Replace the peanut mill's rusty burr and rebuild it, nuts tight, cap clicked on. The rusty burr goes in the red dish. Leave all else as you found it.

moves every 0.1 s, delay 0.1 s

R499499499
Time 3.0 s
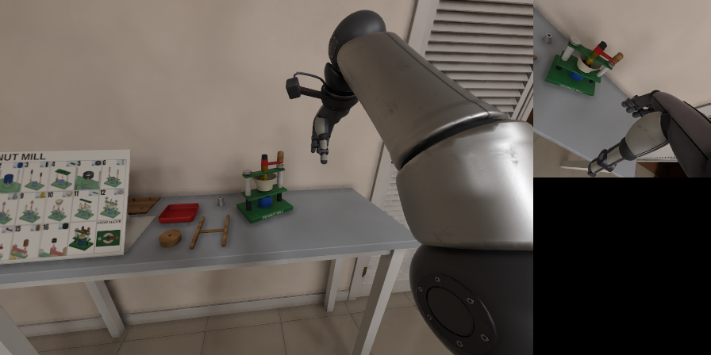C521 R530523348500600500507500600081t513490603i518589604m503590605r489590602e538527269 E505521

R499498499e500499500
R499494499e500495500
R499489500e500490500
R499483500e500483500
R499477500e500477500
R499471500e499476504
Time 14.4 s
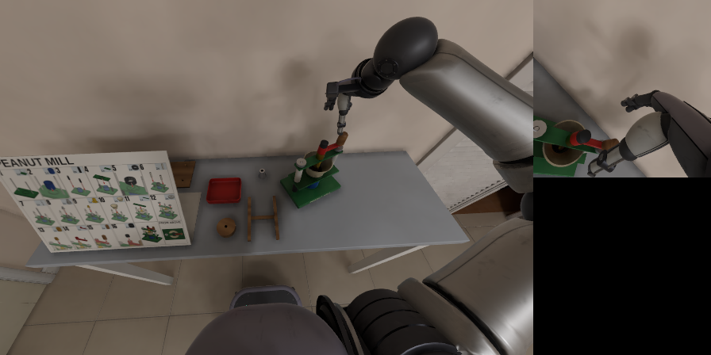C554 R543567345500600500493500600081t513489603i520589604m505590605r491533560e597549273 E496554

R498500499500498500500t500508501i500489501m500492500
R498500498500493500500t500512501i500485501m500488500
R498504498500488500500t500513501i500487500m500488500r500500499
R498511498500482500500t500512500i500489500m500488500
R498519497500478500500t500512500i500488500m500488500
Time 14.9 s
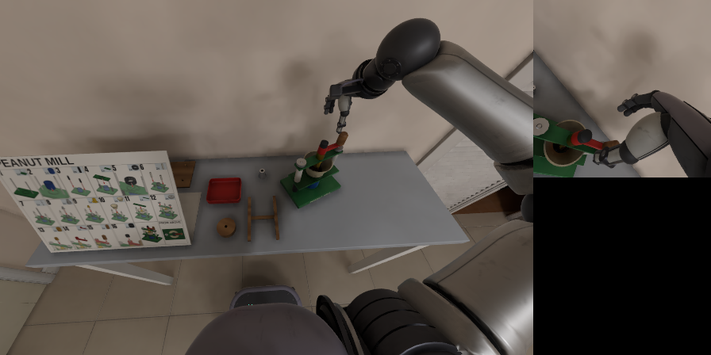C554 R543568345500600500485500599062t513502605i520574605m505578605r492534556e597549273 E496554

R497523498501476500500t500513500i500489500m500488500
R497523498501477500500t500510500i500495500m500490500
R497521498500481500500t500504500i500497500m500495500
R498520498500487500500t500503500m500497500
R498523499500492500500t501513497i499492498m500493498r500500499
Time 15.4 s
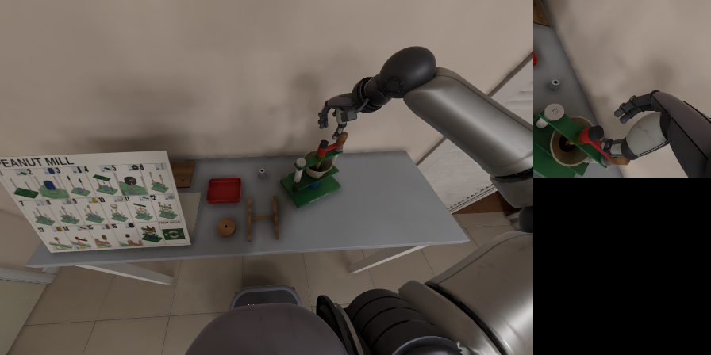C554 R542576344500600500457500590035t513515605i520563605m505563605r492533556e600554271 E496554

R499526499t500502500i500499500m500499500r499500500
R499528499
R499524499
hold
Rr501500500
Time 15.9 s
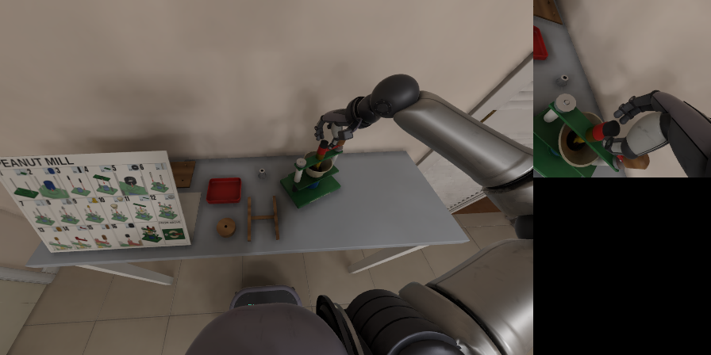C554 R542586344500600500453500588031t513518605i520561605m505562605r491533556e602558269 E496554

Rt500499500
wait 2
Rt500505500i500495500m500495500
hold
Rt500505500i500495500m500495500
Rt500505500i500495500m500495500
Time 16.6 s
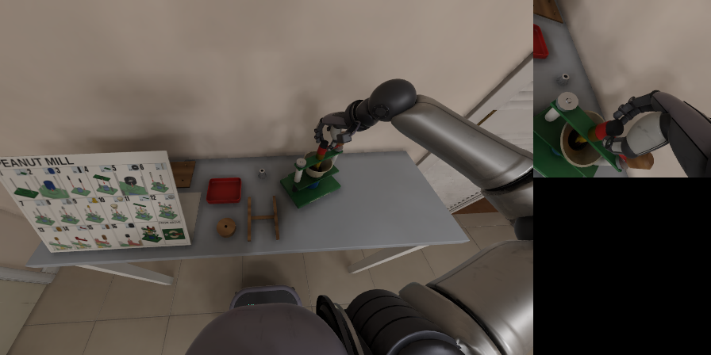C554 R542587344500600500453500588025t513520605i520558605m505559605r492534555e602558269 E496554

Rt500504500i500495500m500495500
Rt500504500i500495500m500495500
Rt500500499i500498500m500495500
Rt501510497i499495498m500496498r500500499
Rt502520493i499491497m500492496r500500498
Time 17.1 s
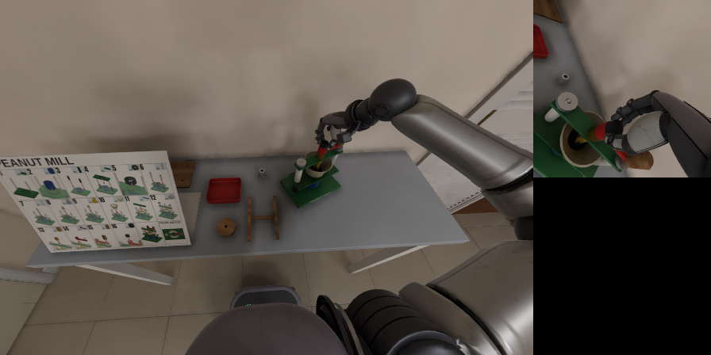C554 R542587344500600500453500588017t513523605i520553606m505553606r492534555e602558269 E496554

Rt503528489i498487495m499489494r500500497
R499498499
R499496500t502522492i498489496r500500498
R499494500t501517494i499491497m500491496r500500498
Rr500500498
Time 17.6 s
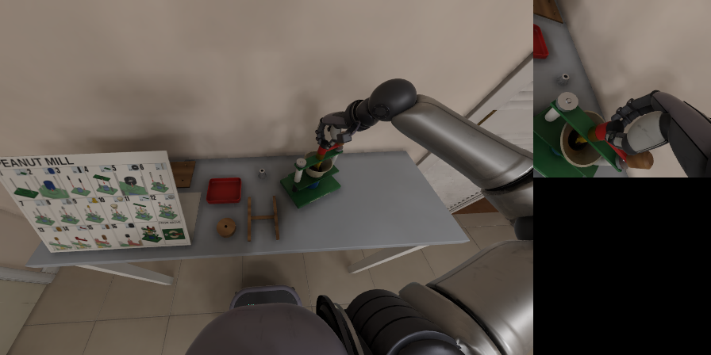C554 R542587344500600500453500588013t513527604i520552605m504553605r492534552e602558269 E496554

Rt501519493r500500498
Rt502521492i498489496m500489495r500500498
Rt502524490i497488495m500488494r500500498
Rt502525489i497487495m500487494r500501498
hold
R499496499
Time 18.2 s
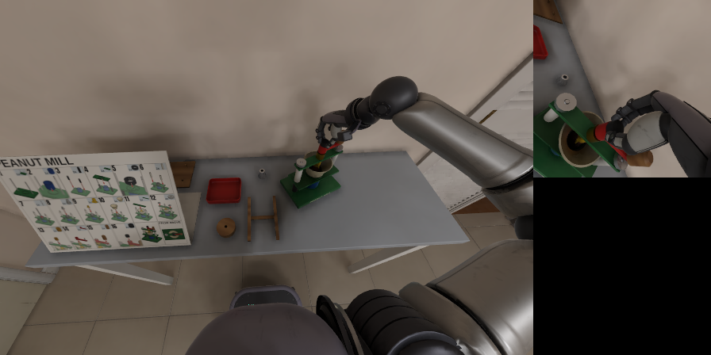C554 R542586344500600500453500588013t513526604i519552605m505553605r492534549e602558269 E496554

R499493499
R499490499r499501499
R499489499
R499489499
R499494499t502517494i499491497m500490495r500501499
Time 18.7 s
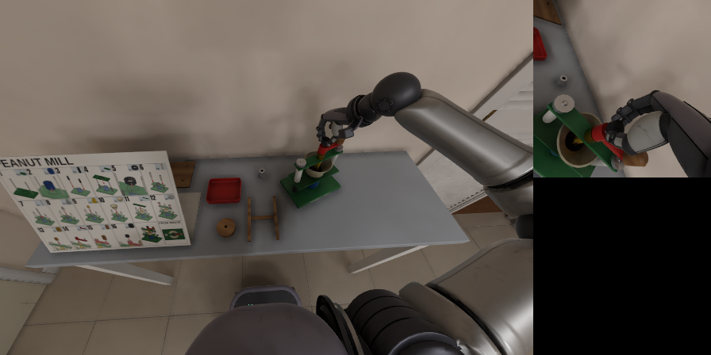C554 R542584344500600500453500588013t513527604i519552605m505553605r491535547e602557269 E496554

hold
hold
Rm499491496
hold
hold
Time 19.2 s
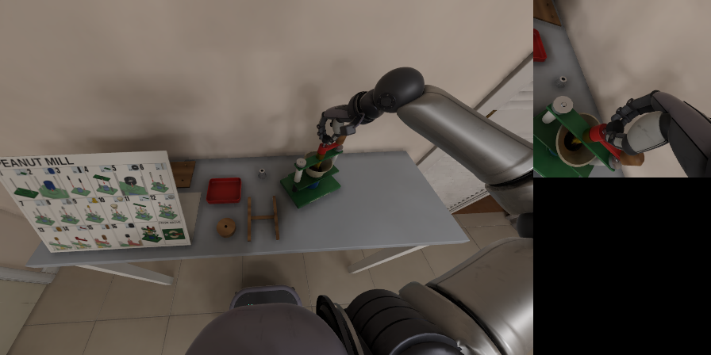C554 R542583344500600500453500588014t513526604i520552605m506553605r491536546e601557270 E496554

R499497500t501515495i499493498m500492497
R500496497t501513496m500493497
R505496485500496500500t501512496i499494498
R510500471500491500500t501511497
R515513460500482500500i499495498m500494497
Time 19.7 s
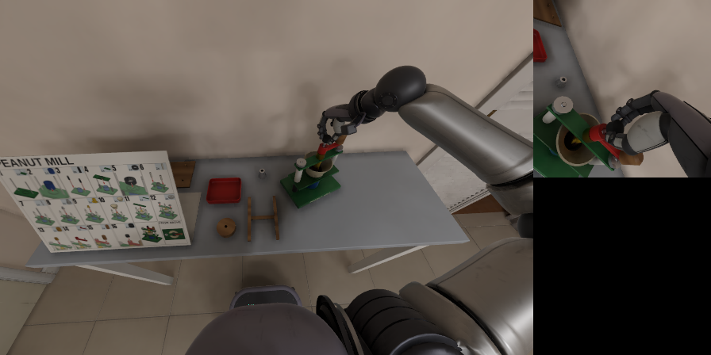C554 R542582343500600500452500588014t513526604i520552605m505553605r491536546e602557269 E496554

R517529456500475500500t501511497m500494498
R515544460500469500500t501511497i499496499m500495498
R513554465500467500500
R510561471499466500500
R508564476500465500500t501510497
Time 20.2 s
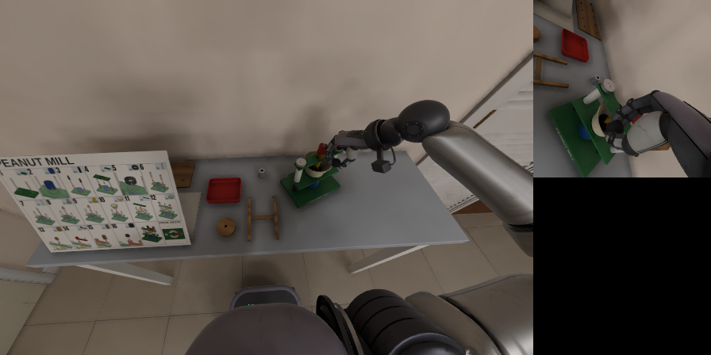C554 R548593329500600501427500569015t513525604i520552605m505553605r491536546e608567255 E496554

R506566482500465500500
R505567486500465500500
R503568489500465500500
R502567492500467500500t501511497m500494498
R501560495500474500500t501513496i499494498
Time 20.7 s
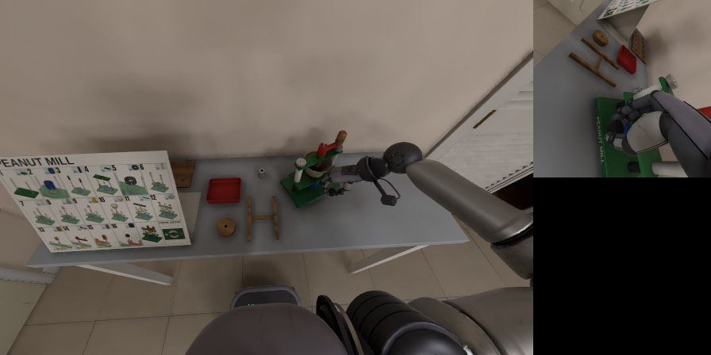C554 R551616322500600500406500533015t513525604i520552605m505553605r491536546e609572252 E496554

R500549497501482500500t501514496i499493498m500493497
R500536498
R500524499t501512497i499495499
R500514499t501509498i499496499m499495498
hold
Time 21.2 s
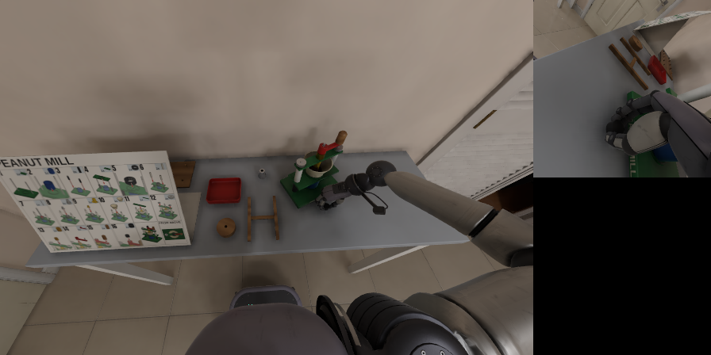C554 R552638320499600500400499504014t512526604i520552605m506553605r491536546e607572259 E496554

hold
Rt502510497
Rt502511497i499495498m500494498
Rt502513496i499494498
Rt501510497i499495498m500495498
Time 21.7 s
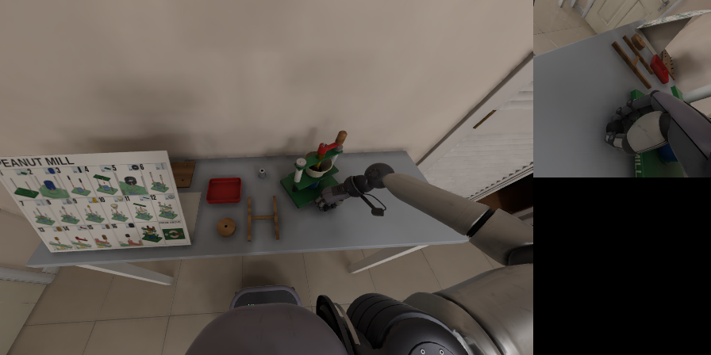C554 R552640320500600500400500504015t512525604i520552605m505553605r491536546e607572260 E496554

Rt500503499i500498500m500498499
Rt500499500i500501500m500501500
Rt500498500i500502500m500502500
Rt500497500i500504500m500504500
R499500500t500495500i500505500m500504500
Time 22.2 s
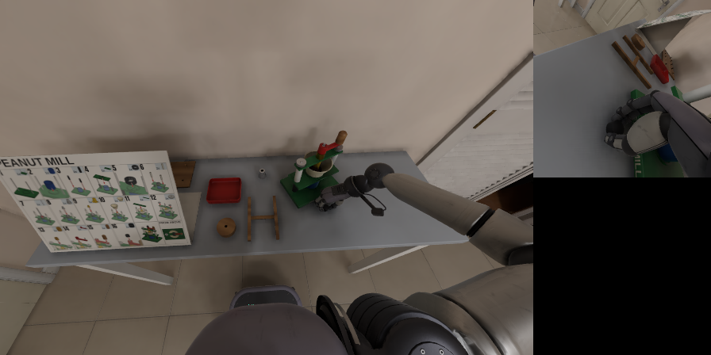C554 R552640320500600500400500504017t512524604i520553605m505554605r491536546e607572260 E496554

Rt500489500i500512500m500510500r500499504
Rt500488500i500512500m500508500r500497505
Rt501490500i500511500r500498506
Rt501493500m500503500r500499505
R499499500t500501500r500500504
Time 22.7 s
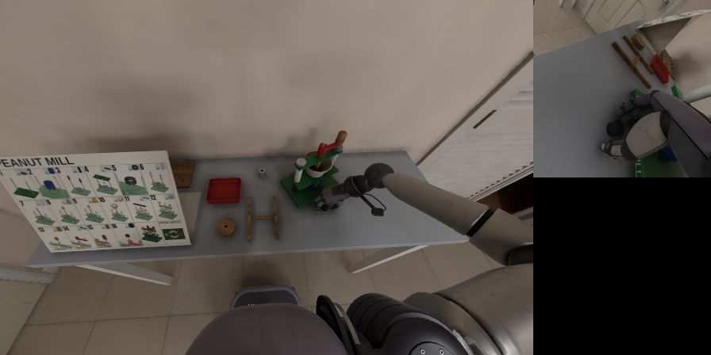C554 R552640320500600500400500504039t512513604i520566605m505564605r491534551e607572260 E496554

R499494500t500504500i500499500m500501500
R499485500t500507500m500498500
R499469501500499500500t500511499i500495500m500495499r500500499
R498455501t501515497i499493499m500492498r500500497
R498443503500497500500t500499500i500499500m501500500r500500501
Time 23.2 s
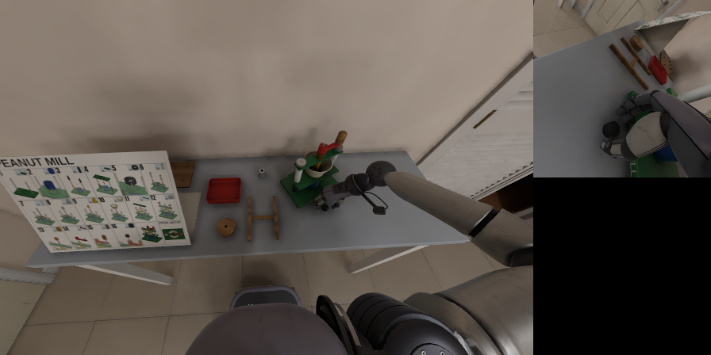C554 R552638320500600500400500504037t513515604i520567605m505564605r491534555e607572259 E496554

R497437504500496500500t500493501i501500500m500503501
R496433507500495500500i501501501
R495433510500495499500e496488513
R493434514500495499500e493485519
R491435518499495500500e490481524
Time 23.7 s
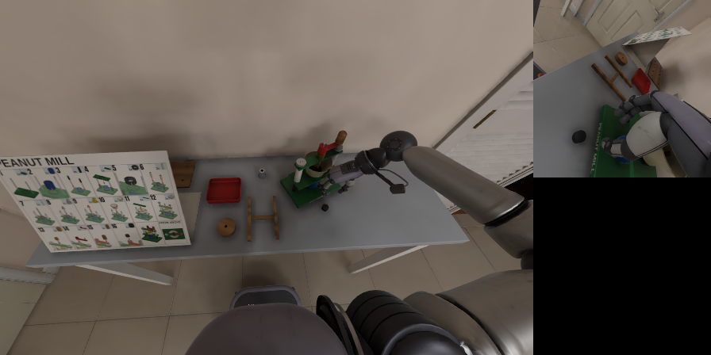C554 R551613322500600501400500499035t513516604i520564606m505563605r491534556e607568259 E496554

R489438524499495500500e485478532
R487441530500495500500
R484448537500495500500
R481456542500495500500
R481469541
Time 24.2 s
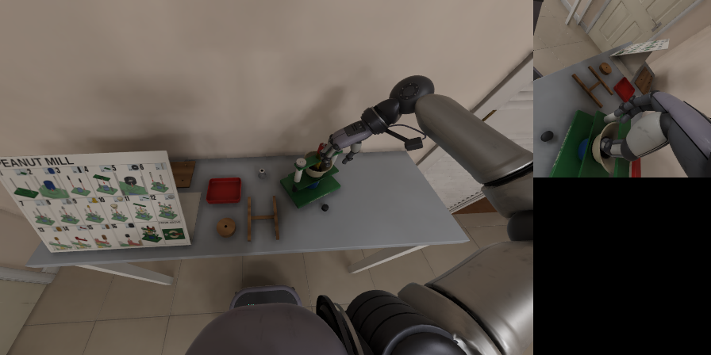C554 R547589332500600500400500492036t513515604i520563606m505563605r491534556e601560271 E496554

R484481535
R489491523
hold
R497498504
hold
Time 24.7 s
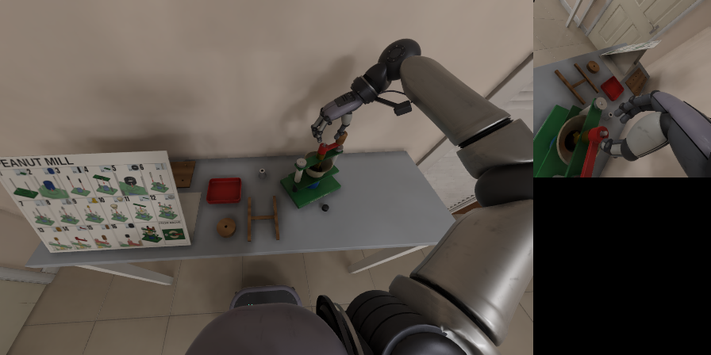C554 R542581344500600500401500489036t513515604i520563606m505563605r491534556e592553283 E496554

hold
hold
R499513500
R499525501
R500531501500499499500
R500527501
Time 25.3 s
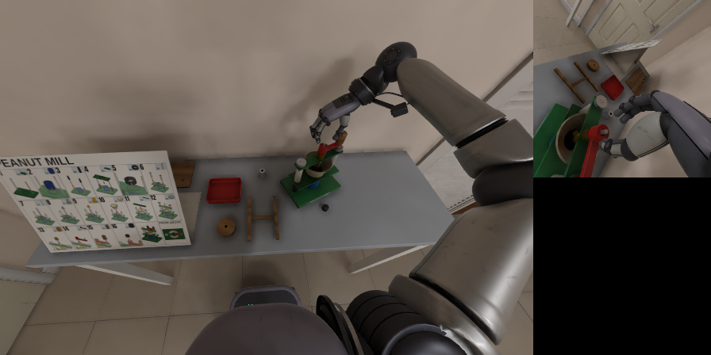C554 R542582345500600500401500489036t513515604i520563606m505563605r491534556e592554283 E496554

R500518500
R499509499
hold
hold
hold
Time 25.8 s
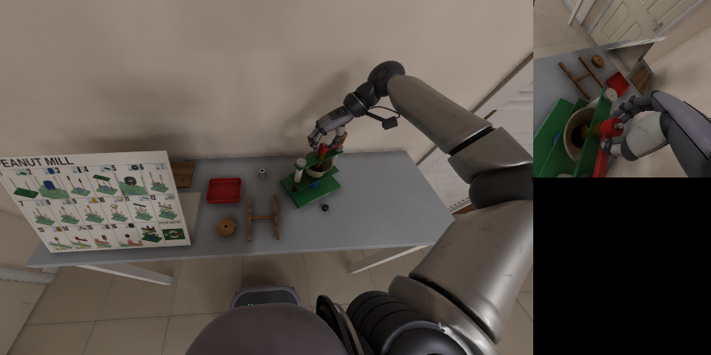C554 R542591345500600500401500488036t513515604i520563606m505563605r491534556e592556283 E496554

Rt500505500i500494499m500496500
Rm500495500
Rt500505500i500494500m500495500
Rt500504500i500496500m500495500
Rt500504500i500496500m500495500
Rt499504500i500495500m500495500
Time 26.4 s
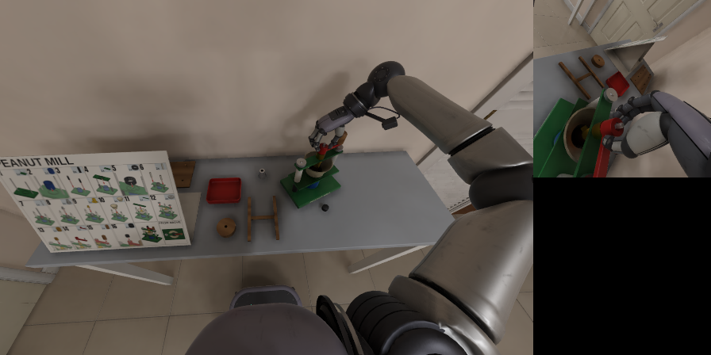C554 R542591345500600500401500488024t513520604i520557605m505558605r491534556e592556283 E496554

Rt499504500i500495500m500495500
Rt500499500i499500500m500495500
Rt500501500i499498500m500499500
Rt501508498i499495499m500498499r500500499
Rt501515496i499492498m500496497r500500497
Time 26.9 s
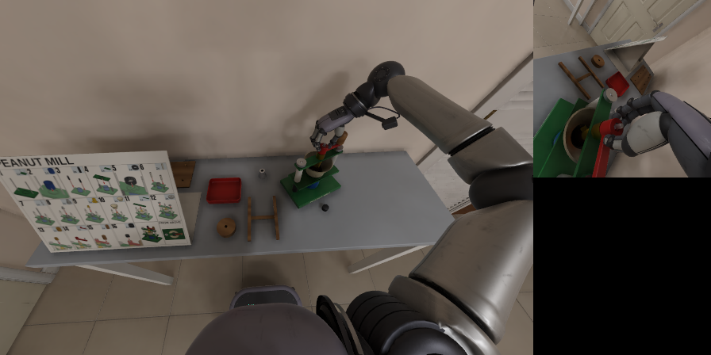C554 R542591345500600500401500488019t512522605i520554606m505552606r491534556e592556283 E496554

Rt501513496
R499498499t502513497i499492498m500494498
R499490500t502512497r500500498
R499480500r500500498
R499471500m500495498r500500498
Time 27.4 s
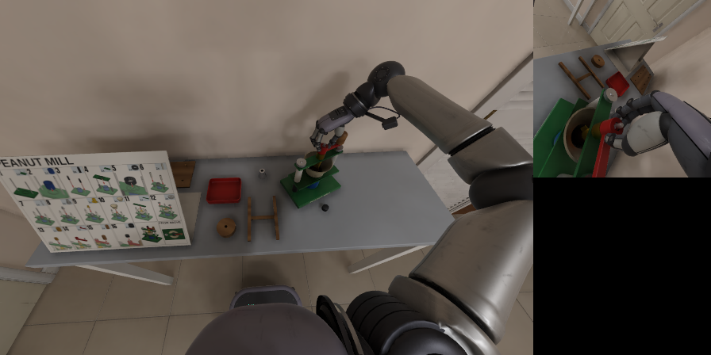C554 R542591345500600500401500488016t512524604i521554606m505552605r491534553e592556283 E496554

R498467497
R492474484t501513496i498491497r500500498
R486487469500501500500t502515496i498490497m500495498
R481508457t502516495i498490496m500494497r500501498e522510475
R479527450500502500500t502517494i498489496r500501498
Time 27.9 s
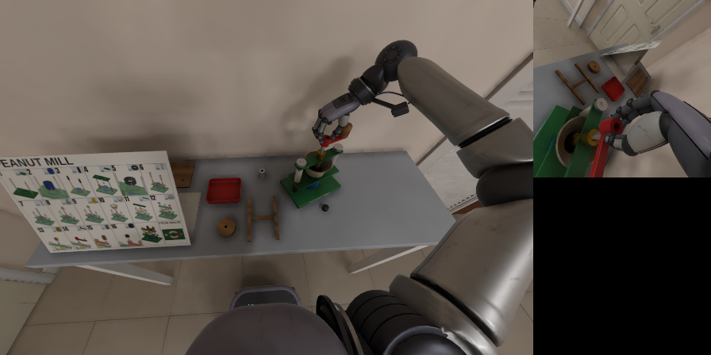C554 R541581342500600500401500488015t512524604i520553606m505551605r491534550e592553282 E496554

R478541449
R479550451500502500500i498490497r500501499
R480555454
R481558456500502500500
R482560460
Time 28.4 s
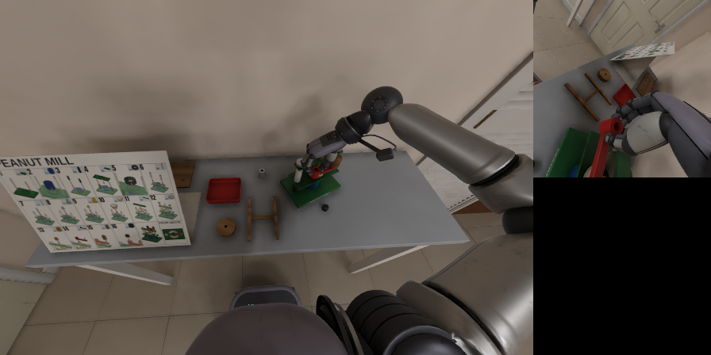C554 R533596324501600500400501491015t512525604i520553606m506551605r491535548e601560271 E496554

R484563464500502500500
R486565469
R488566474500502500500
R491561481
R494552488
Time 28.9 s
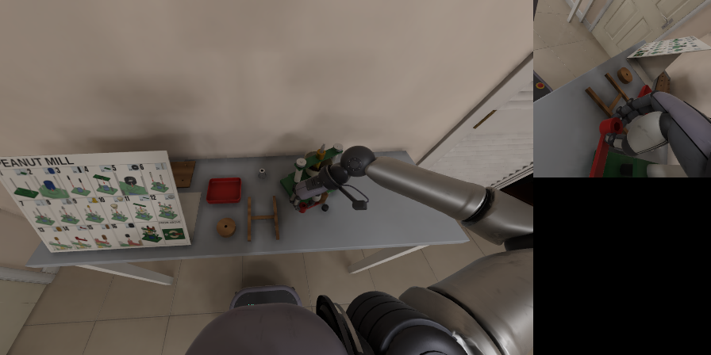C554 R527621310501600500400501493015t512525604i520553606m506551605r491536548e605567266 E496554

R497539493
R498526497e500509504
R499514499e500507501
Re501506500
hold
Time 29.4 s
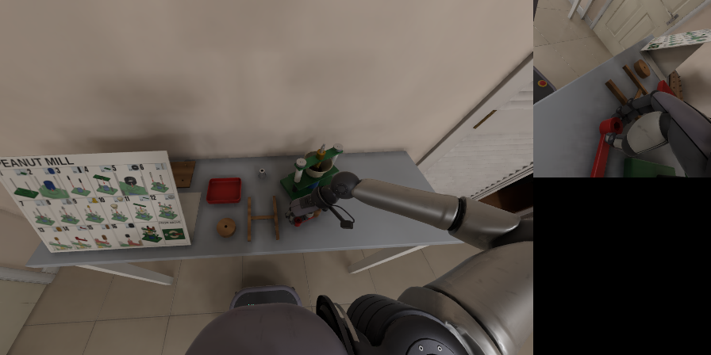C554 R526637307501600500400501494015t512525604i520553606m506551605r491536548e604571268 E496554

hold
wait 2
R499500499t502512497i498491497m499495498r500501499
Rt501504499i499497499m500498499r500500499
Rt500499500i500501500m500501500r500499500
Rt500498500i500502500m501502500r500499501
